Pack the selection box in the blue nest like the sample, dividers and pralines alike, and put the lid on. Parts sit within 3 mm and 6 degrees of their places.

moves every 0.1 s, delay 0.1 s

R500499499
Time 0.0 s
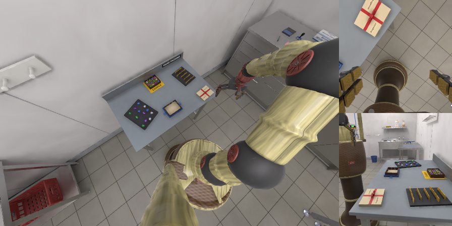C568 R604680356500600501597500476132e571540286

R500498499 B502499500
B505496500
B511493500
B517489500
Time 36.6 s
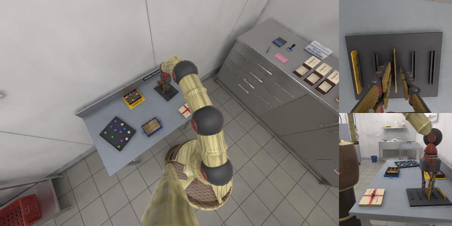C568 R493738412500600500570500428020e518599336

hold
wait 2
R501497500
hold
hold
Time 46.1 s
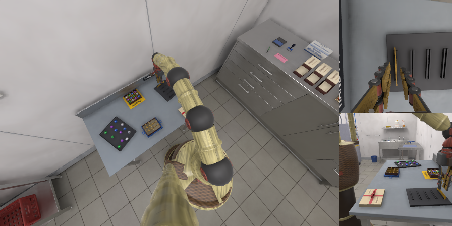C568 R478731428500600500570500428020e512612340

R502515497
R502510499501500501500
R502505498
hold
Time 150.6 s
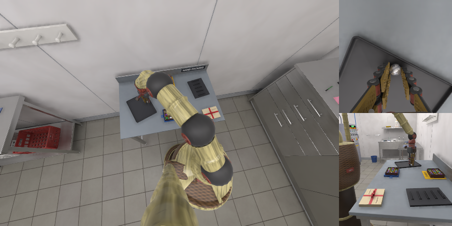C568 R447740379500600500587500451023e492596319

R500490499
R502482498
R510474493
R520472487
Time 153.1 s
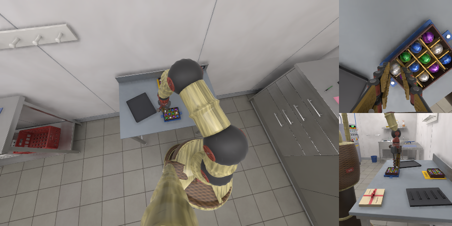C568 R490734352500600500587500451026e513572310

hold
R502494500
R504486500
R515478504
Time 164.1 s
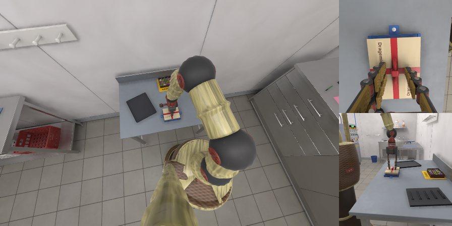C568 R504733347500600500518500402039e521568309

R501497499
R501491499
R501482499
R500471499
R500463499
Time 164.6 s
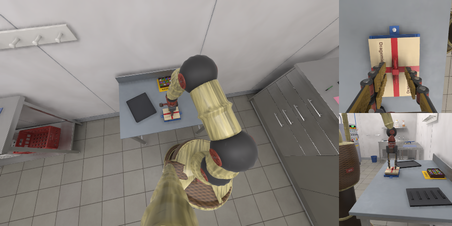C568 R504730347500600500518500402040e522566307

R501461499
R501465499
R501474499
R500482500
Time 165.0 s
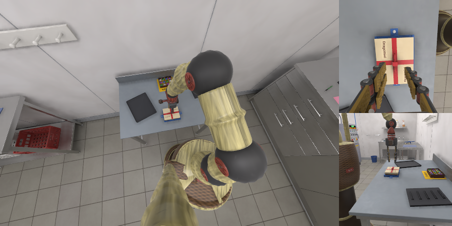C568 R504715347500600501518501402039e525555299

hold
hold
hold
R501498499
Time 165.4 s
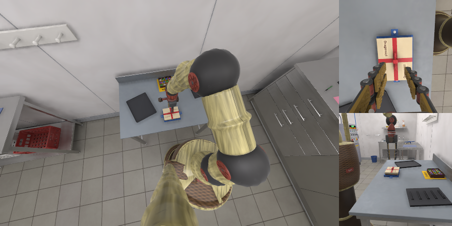C568 R504711348500600500518500402040e526553297

hold
R501497499
hold
hold
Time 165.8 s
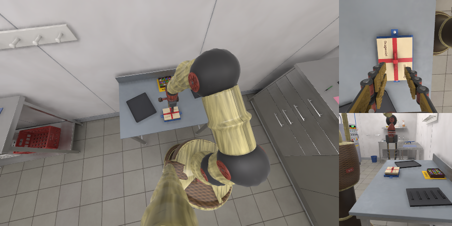C568 R504711348500600500518500402040e526553296

hold
hold
hold
hold
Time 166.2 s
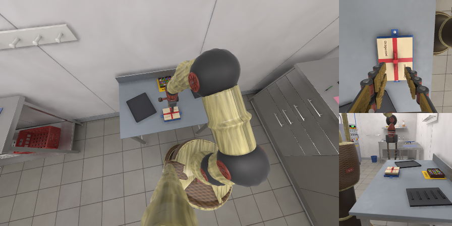C568 R504711348500600500518500402040e526553296

hold
hold
hold
hold
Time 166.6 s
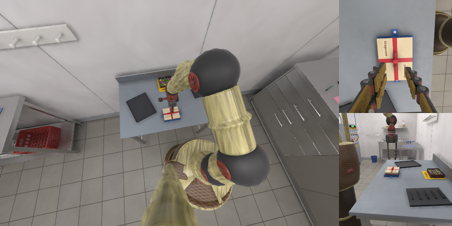C568 R504711348500600500518500402040e526553296

done
